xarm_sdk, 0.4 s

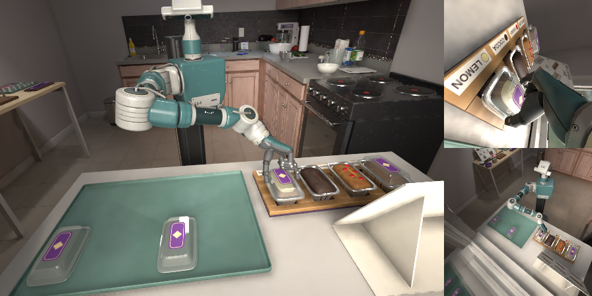R 555 67 72, 52 -20 -83, 37 93 1, 59, tips 14 -4 124, 15 97 125, 6 44 71, -10 42 61, -22 40 57. Base. Camera 989 -369 516, -78 40 -49, 48 88 -4
arm.set_servo_cartesian([554.6, 66.9, 72.4, 179.4, 33.9, 158.0])
arm.set_gripper_position(523)
arm.move_thumb(14.3, -3.6, 123.6)
arm.move_index(15.1, 96.6, 125.0)
arm.move_middle(6.3, 44.3, 70.7)
arm.move_ring(-10.3, 41.8, 61.1)
arm.move_little(-22.0, 39.7, 56.6)
base.move(0.0, 0.0, 0.0)

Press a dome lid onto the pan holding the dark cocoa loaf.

arm.set_servo_cartesian([555.2, 67.3, 78.6, 179.4, 33.9, 158.0])
arm.set_gripper_position(514)
arm.move_thumb(14.8, -2.9, 124.6)
arm.move_index(15.1, 96.9, 125.0)
arm.move_middle(6.3, 43.5, 73.5)
arm.move_ring(-10.3, 41.7, 63.9)
arm.move_little(-21.0, 39.8, 58.2)
base.move(0.0, 0.1, 0.0)
